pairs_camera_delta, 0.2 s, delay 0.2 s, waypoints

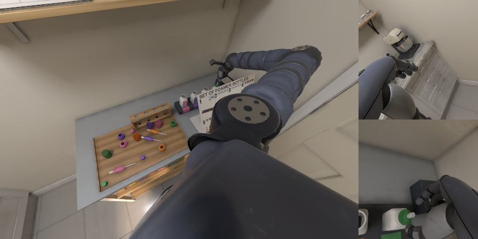R 279 -276 847, 0 60 80, 13 -79 60, 25, tips 15 19 125, 15 74 126, 6 44 74, -10 40 66, -22 39 60. L -553 336 152, -33 46 83, 90 41 13, 96, tips 15 12 123, 21 -106 124, 4 -106 125, -13 -107 122, -28 -104 102. Base. Head -54 55. Camera 703, 0 -57 -82

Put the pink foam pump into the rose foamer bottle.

R: position x=-41 y=-5 z=-73 rotation rx=-0.1 ry=-8.8 rz=-12.0 grip=+1 thumb thumb_x=+0 thumb_y=+0 thumb_z=+0 index index_x=+0 index_y=+0 index_z=+0 middle middle_x=+0 middle_y=+0 middle_z=+0 ring ring_x=+0 ring_y=+0 ring_z=+0 little little_x=+0 little_y=+0 little_z=-1 | L: position x=+0 y=+1 z=+0 rotation rx=-0.2 ry=+0.1 rz=+0.1 | base forward=+0 left=+0 turn_left=-0.1 | head pan=+0.9 tilt=-0.1
